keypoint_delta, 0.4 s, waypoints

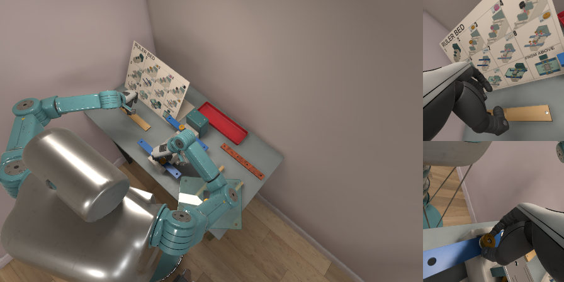R -152 1022 398, 0 100 0, -100 0 3, 10, tips 14 29 124, 16 65 125, 7 43 70. L -308 969 646, 0 100 0, -19 0 -98, 21, tips 17 -22 106, 17 -72 107, 6 -43 74. Base. Camera 1120, 6 90 44, 100 -7 0

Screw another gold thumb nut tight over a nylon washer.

R500500498489500495511500504t506529488i504471488m500500495 L500500500499500495501500504t500500500i500500500m500500500 B500500500
